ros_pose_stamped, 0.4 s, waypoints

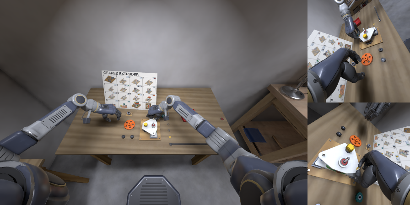R 527 3 49, 0 0 -100, 17 99 0, 3, tips 17 33 107, 18 58 109, 7 44 74, -10 40 66, -22 39 60. L 476 260 128, 0 0 -100, -35 94 0, 37, tips 15 -21 124, 24 -72 125, 7 -73 126, -10 -40 66, -21 -39 59. Base. Head 0 50. Camera 111 2 734, 64 0 -77, 0 -100 0
right_pose: {position: {x: 0.5268, y: 0.0026, z: 0.0487}, orientation: {x: -0.083, y: -0.997, z: 0.000, w: 0.000}}
right_gripper: {position: 0.0026}
right_thumb: {thumb_x: 0.0172, thumb_y: 0.0333, thumb_z: 0.1071}
right_index: {index_x: 0.0184, index_y: 0.0583, index_z: 0.1085}
right_middle: {middle_x: 0.0066, middle_y: 0.0436, middle_z: 0.0740}
right_ring: {ring_x: -0.0102, ring_y: 0.0402, ring_z: 0.0660}
right_little: {little_x: -0.0217, little_y: 0.0391, little_z: 0.0596}
left_pose: {position: {x: 0.4764, y: 0.2597, z: 0.1278}, orientation: {x: 0.176, y: -0.984, z: 0.002, w: 0.000}}
left_gripper: {position: 0.0367}
left_thumb: {thumb_x: 0.0150, thumb_y: -0.0211, thumb_z: 0.1241}
left_index: {index_x: 0.0237, index_y: -0.0724, index_z: 0.1251}
left_middle: {middle_x: 0.0066, middle_y: -0.0731, middle_z: 0.1258}
left_ring: {ring_x: -0.0095, ring_y: -0.0399, ring_z: 0.0659}
left_little: {little_x: -0.0210, little_y: -0.0395, little_z: 0.0592}
base: {forward: 0.0000, left: 0.0000, turn_left: 0.000}
head: {pan: 0.000, tilt: 0.873}

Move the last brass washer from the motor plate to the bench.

right_pose: {position: {x: 0.5271, y: 0.0022, z: 0.0535}, orientation: {x: -0.083, y: -0.997, z: 0.000, w: 0.000}}
right_gripper: {position: 0.0003}
right_thumb: {thumb_x: 0.0181, thumb_y: 0.0344, thumb_z: 0.1049}
right_index: {index_x: 0.0192, index_y: 0.0555, index_z: 0.1063}
right_middle: {middle_x: 0.0066, middle_y: 0.0436, middle_z: 0.0710}
right_ring: {ring_x: -0.0101, ring_y: 0.0402, ring_z: 0.0618}
right_little: {little_x: -0.0212, little_y: 0.0391, little_z: 0.0554}
left_pose: {position: {x: 0.4765, y: 0.2595, z: 0.1278}, orientation: {x: 0.176, y: -0.984, z: 0.002, w: 0.000}}
left_gripper: {position: 0.0368}
left_thumb: {thumb_x: 0.0147, thumb_y: -0.0214, thumb_z: 0.1241}
left_index: {index_x: 0.0236, index_y: -0.0719, index_z: 0.1250}
left_middle: {middle_x: 0.0066, middle_y: -0.0730, middle_z: 0.1258}
left_ring: {ring_x: -0.0096, ring_y: -0.0401, ring_z: 0.0654}
left_little: {little_x: -0.0207, little_y: -0.0394, little_z: 0.0592}
base: {forward: -0.0001, left: -0.0002, turn_left: 0.000}
